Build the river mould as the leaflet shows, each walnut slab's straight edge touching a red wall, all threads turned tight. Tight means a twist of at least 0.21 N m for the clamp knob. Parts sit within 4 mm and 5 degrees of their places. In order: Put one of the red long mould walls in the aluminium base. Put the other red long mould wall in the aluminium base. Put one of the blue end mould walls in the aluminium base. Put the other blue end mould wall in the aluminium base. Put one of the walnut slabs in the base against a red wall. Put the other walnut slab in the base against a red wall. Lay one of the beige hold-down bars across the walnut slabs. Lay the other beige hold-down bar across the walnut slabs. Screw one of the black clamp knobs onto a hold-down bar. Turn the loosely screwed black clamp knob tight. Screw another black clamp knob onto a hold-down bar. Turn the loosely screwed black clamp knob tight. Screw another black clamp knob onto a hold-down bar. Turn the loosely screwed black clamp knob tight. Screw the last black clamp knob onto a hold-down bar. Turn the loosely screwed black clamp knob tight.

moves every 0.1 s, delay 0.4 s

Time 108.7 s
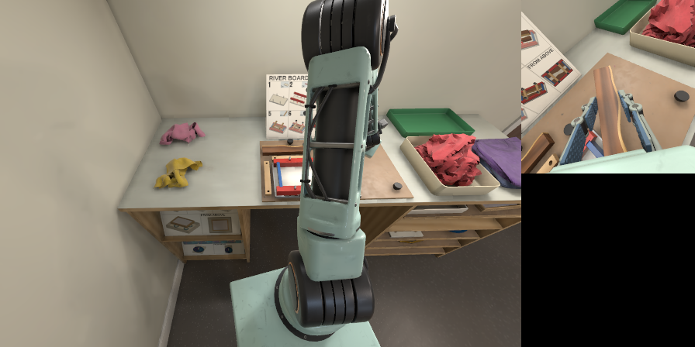C550 R600636396545571554577500436046e528518325

R451495490500524499500
R450495490501524499500
R451498490501524498500e445543483
R454502491500522498500e458541488
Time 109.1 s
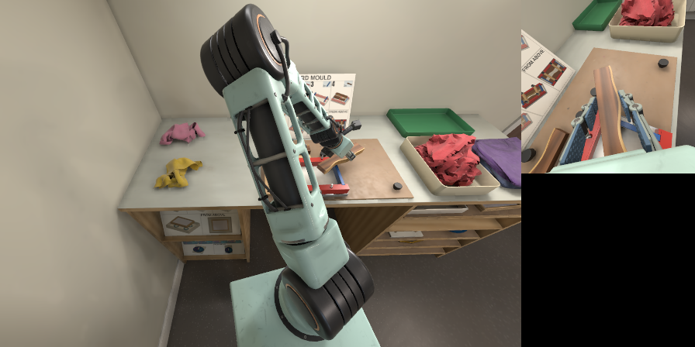C550 R585636391557572540557500418046e496525324

R460507492500519499500e473534494
R478514496500511500500e487523501
R492516500500504500500
R499509501500501500500
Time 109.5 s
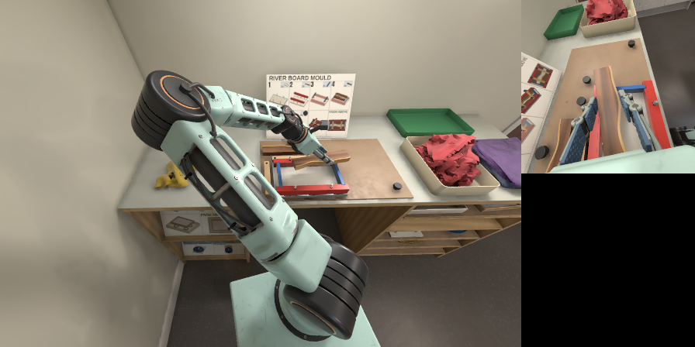C550 R561635385569571514520500402046e468541315

hold
R500499501
R500500501
hold
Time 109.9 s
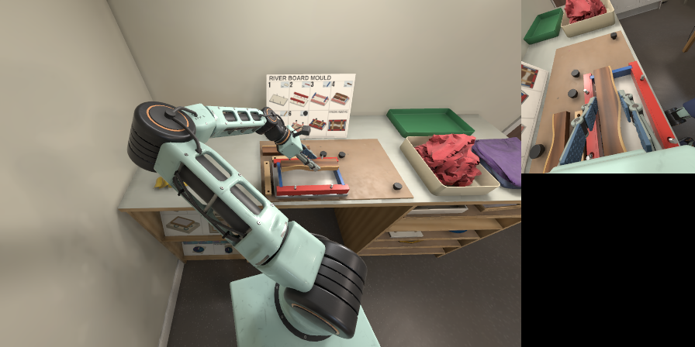C550 R552640383571571503505500400046e460552314

hold
R501503500
R503507499
R503508499500500501500
